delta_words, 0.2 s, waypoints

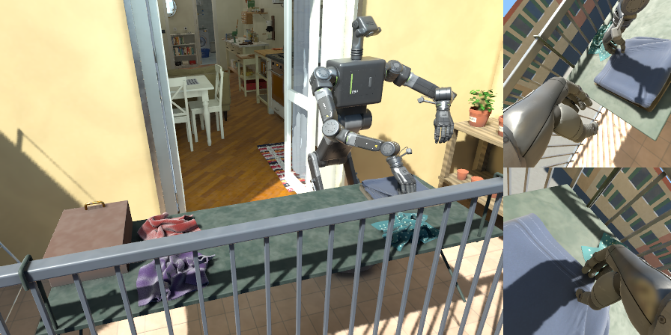R 660 820 1411, 0 100 0, 43 0 -90, 30, tips 15 24 124, 21 70 125, 4 70 125, -12 70 122, -28 72 109. L 880 641 1637, 0 100 0, 26 0 97, 31, tips 15 -23 124, 21 -69 126, 4 -70 125, -12 -70 121, -27 -73 110. Base. Camera 1623, -2 42 91, 100 4 0

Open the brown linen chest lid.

R left 20 near 10 tipaway 0 open 1t500499500i499501500r500500500l500500500 L right 1 down 1 ccw 1t500500500m500500500r500501500l500500500 B500499500
